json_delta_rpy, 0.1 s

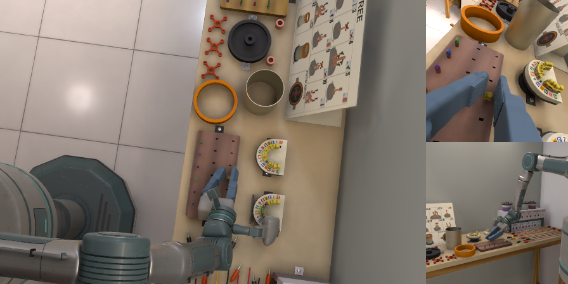R 613 225 42, 10 80 -59, 99 -1 16, 15. Base. Camera 559 135 1301, 0 13 -99, 99 13 1

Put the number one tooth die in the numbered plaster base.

{"arm": {"position": {"x": -0.4, "y": 0.1, "z": -2.3}}}
